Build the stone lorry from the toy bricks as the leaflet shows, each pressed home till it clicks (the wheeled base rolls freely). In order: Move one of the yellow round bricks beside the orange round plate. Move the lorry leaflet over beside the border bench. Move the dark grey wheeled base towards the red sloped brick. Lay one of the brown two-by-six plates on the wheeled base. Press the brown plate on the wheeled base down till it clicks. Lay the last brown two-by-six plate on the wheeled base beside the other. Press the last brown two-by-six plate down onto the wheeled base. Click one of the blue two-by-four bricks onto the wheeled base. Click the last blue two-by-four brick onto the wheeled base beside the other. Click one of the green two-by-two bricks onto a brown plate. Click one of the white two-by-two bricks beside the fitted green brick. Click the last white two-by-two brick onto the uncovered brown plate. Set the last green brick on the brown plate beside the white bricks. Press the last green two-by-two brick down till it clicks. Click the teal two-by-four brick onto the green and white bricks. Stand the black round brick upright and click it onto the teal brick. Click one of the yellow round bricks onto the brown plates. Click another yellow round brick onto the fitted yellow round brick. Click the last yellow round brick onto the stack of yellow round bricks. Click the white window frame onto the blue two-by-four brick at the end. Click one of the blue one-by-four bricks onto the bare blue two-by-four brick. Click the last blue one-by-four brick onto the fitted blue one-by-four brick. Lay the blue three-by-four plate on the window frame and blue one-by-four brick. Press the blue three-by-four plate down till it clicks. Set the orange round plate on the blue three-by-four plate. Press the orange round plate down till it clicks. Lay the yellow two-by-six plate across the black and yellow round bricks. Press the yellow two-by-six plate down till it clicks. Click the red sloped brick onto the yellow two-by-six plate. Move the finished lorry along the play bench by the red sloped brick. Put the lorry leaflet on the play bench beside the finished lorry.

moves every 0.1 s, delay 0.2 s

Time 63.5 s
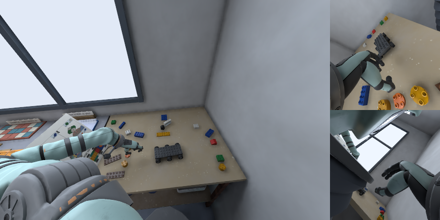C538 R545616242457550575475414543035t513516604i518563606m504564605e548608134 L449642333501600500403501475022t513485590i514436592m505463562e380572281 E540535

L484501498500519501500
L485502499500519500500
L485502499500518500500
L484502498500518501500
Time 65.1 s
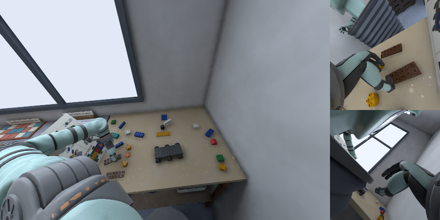C538 R545616242457550575475414543035t513516604i518563606m504564605e548608134 L419648331500600500439500579022t513485590i514436592m505463562e384571291 E540535

L491500498500512501500
L494499499500508501500
L497499499
L500499500500501500500
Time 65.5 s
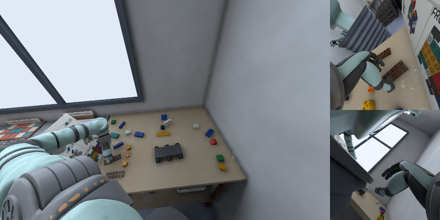C538 R545616242457550575475414543035t513516604i518563606m504564605e548608134 L414649330500600500457500590022t513485590i514436592m505463562e385571293 E540535

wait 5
L501498499
hold
hold
L502499502
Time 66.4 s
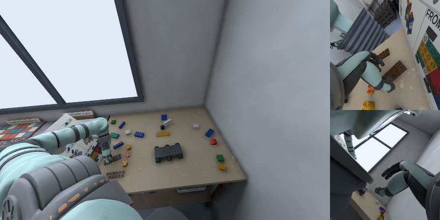C538 R545616242457550575475414543035t513516604i518563606m504564605e548608134 L413649330500600500459500591022t513485590i514436592m505463562e385571294 E540535

L504502504
L503507503
L502512501
L501511500
L501507500
